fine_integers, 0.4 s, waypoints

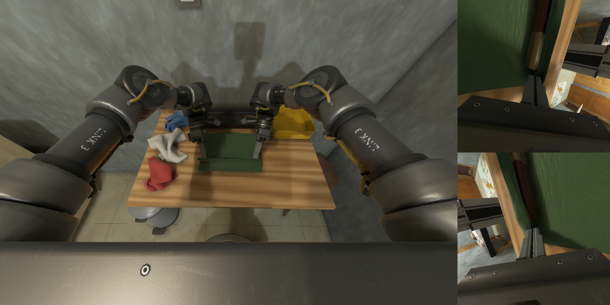R 499 -117 40, -67 22 -70, 72 -1 -69, 2. L 492 104 40, -68 -20 -71, -72 1 69, 2. Base. Head 0 55. Camera 122 0 602, 57 0 -82, 0 -100 0
49911,-11674,3958,-17875,-16169,4990,183,49196,10449,4039,17668,-16493,-5146,224,0,0,0,6,9609

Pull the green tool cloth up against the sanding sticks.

49983,-11663,3876,-17887,-16185,4991,2183,49272,10439,3994,17681,-16465,-5148,2224,-1,0,-7,128,9571
